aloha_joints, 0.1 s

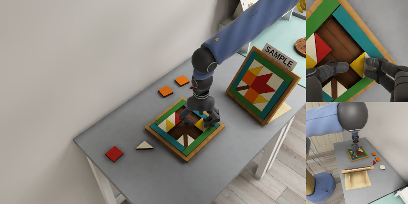R joints 108 33 -126 115 -61 3 -58, 677 -173 28, -1 0 -100, -70 -71 1, 36, tips 0 -30 158, 15 29 160, -15 29 160. Torso joints 715. Base. Camera 203 460 1045, 52 -43 -74, -68 -73 -6
[1.878, 0.581, -2.197, 1.998, -1.065, 0.054, -1.015, 0.24, 0.000, -0.030, 0.158, 0.015, 0.029, 0.160, -0.015, 0.029, 0.160, 0.715, 0.000, 0.000, 0.000]

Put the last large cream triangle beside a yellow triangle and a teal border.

[1.885, 0.582, -2.193, 2.001, -1.071, 0.060, -1.013, 0.24, 0.000, -0.030, 0.158, 0.015, 0.028, 0.160, -0.015, 0.028, 0.160, 0.715, 0.000, 0.000, 0.000]
